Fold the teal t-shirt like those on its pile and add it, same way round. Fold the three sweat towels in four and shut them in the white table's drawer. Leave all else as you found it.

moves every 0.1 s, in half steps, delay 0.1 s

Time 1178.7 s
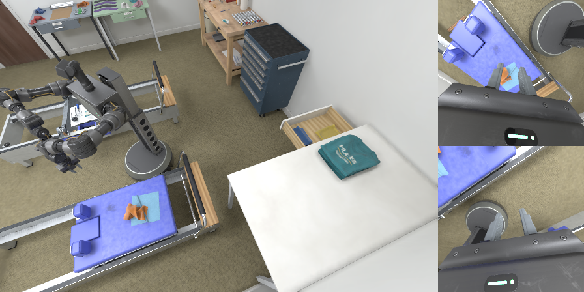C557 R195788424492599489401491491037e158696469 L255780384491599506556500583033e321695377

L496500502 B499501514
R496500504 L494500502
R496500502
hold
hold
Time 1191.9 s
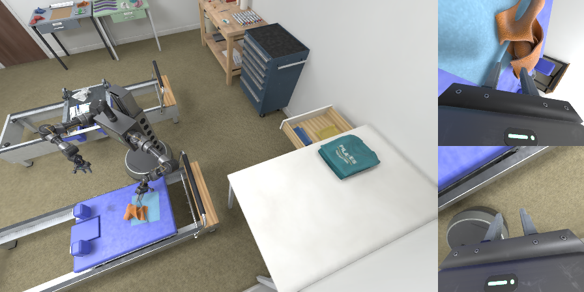C557 R200868421493599488401491485037e160777463 L314896365461561430471420447040e398819410

L494506490496500502500
L494506492498500502504
L494506492498500502500
L494504492
L494506492498500500500
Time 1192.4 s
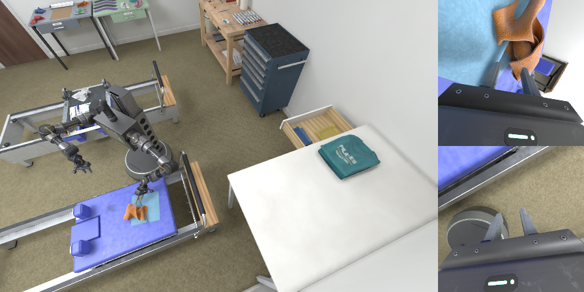C557 R200868421493599488401491485037e160776463 L312898362461559429472419449044e396822408

L494506492
L494506492498500502500
L496506492
L496506492
L494506492
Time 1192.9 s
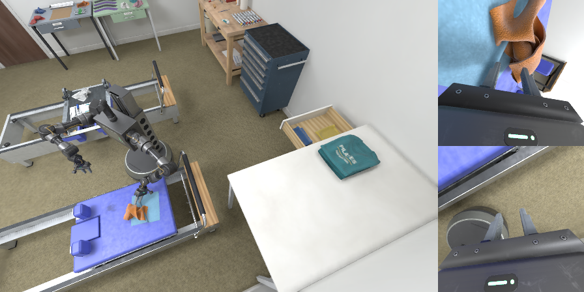C557 R200868421493599488401491485037e160776463 L311899360460557428473418450044e394823406

L494506492
L494506492
L496506490
L496506490
L496506492
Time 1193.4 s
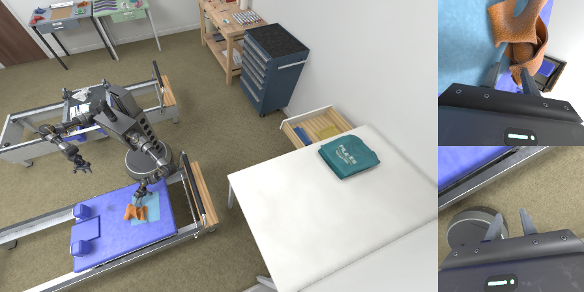C557 R200868421493599488401491485037e160776463 L310901358460557428473418450044e392824404

L494506492
L494506492
L494506492
L496506492
L498504494
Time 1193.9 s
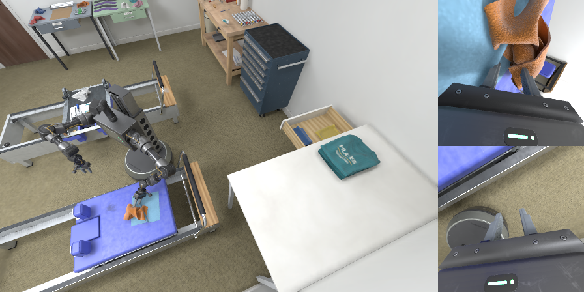C557 R200868421493599488401491485037e160776463 L308903356460557428473418450044e390825403

hold
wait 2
L500500500500500500512
L498496498
L498490496
L498488496
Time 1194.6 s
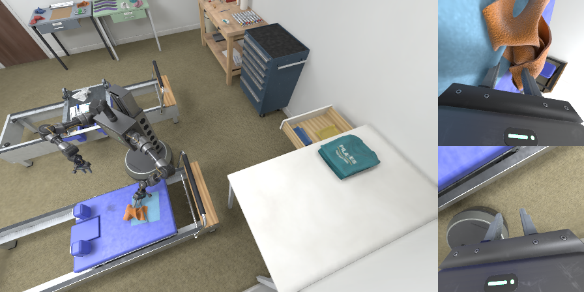C557 R200868421493599488401491485037e160776463 L308903355460557428473418450053e390826402

L498488496500500500514
L498490496
L496490494
L496490494
L496488494500500500514
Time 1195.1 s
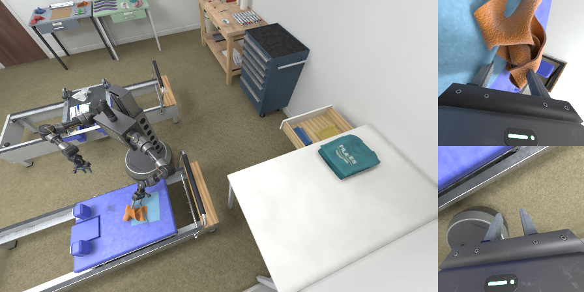C557 R200868421493599488401491485037e160776463 L307900353460557428473418450070e391824403

L496490494
L494492492
L494494492500500500508
L494494492
L494494492
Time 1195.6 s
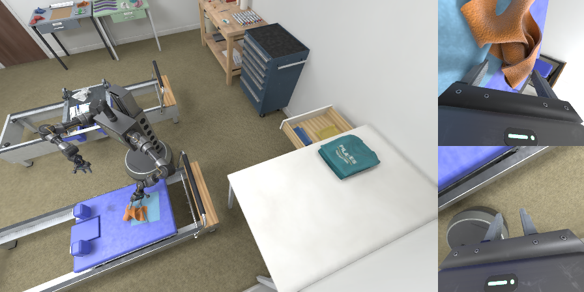C557 R200868421493599488401491485037e160776463 L306898351460557428473418450092e391823402

L494498490
L496504490
L496506492
L496506494
L496504496
